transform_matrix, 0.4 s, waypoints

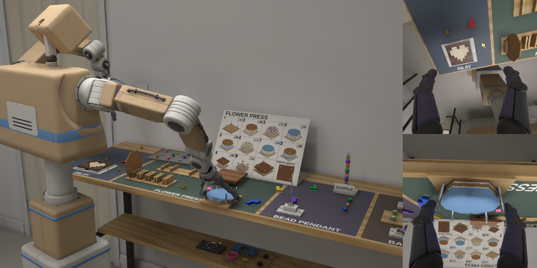R 395 -476 35, 61 8 -79, -14 99 -1, 126, tips 0 -75 146, 0 73 147. L 370 176 261, 0 0 -100, 0 -100 0, 126, tips 0 75 146, 0 -74 147. Base. Camera -870 -1413 692, 75 61 -26, 63 -78 -1
right matrix: -0.779 -0.144 0.610 0.395 -0.119 0.990 0.081 -0.476 -0.615 -0.010 -0.788 0.035; gripper: 0.126; thumb: 0.000 -0.075 0.146; index: 0.000 0.073 0.147
left matrix: 1.000 0.000 -0.002 0.370 0.000 -1.000 0.001 0.176 -0.002 -0.001 -1.000 0.261; gripper: 0.126; thumb: 0.000 0.075 0.146; index: 0.000 -0.074 0.147
base: 0.000 0.000 0.000

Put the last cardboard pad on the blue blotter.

right matrix: -0.783 -0.136 0.607 0.396 -0.105 0.991 0.086 -0.474 -0.613 0.004 -0.790 0.056; thumb: 0.000 -0.075 0.147
